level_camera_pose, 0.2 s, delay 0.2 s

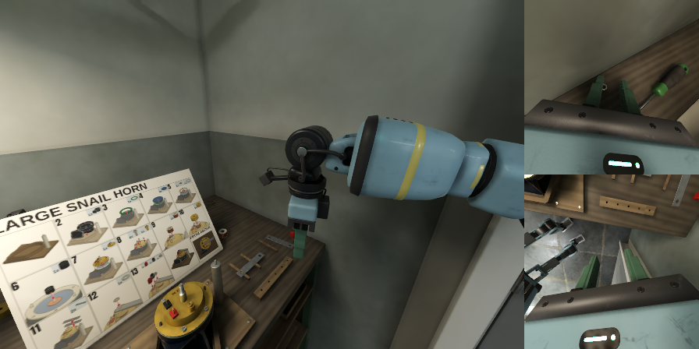R 82 274 323, -1 100 0, 29 0 96, 46. L -611 413 450, -11 70 71, 99 1 14, 28. Base. Camera 466, 0 34 94, 100 0 0
R520569331499600500529500596046 L347603363489570571599501514028 B500500500

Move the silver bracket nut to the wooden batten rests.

L346604363489570571599501515029
